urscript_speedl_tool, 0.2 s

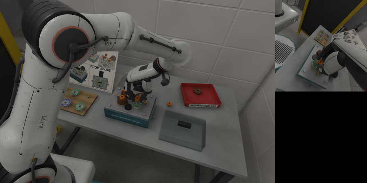R 22 563 554, 0 100 -1, -95 0 31, 18, tips 21 46 176, 33 84 178, 8 85 178, -14 61 79, -31 60 72. Base. Camera 699, 3 68 73, 100 -4 0

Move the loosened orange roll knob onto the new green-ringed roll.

speedl(in_tool([0.000, 0.001, 0.024, 0.00, 0.00, 0.00]), a=5)
rq_move(249)
set_thumb([0.000, 0.000, 0.000])
set_index([0.000, 0.000, 0.000])
set_middle([0.000, 0.000, 0.000])
set_ring([0.000, 0.000, 0.000])
set_little([0.000, 0.000, 0.000])
set_base([0.000, 0.000, 0.00])
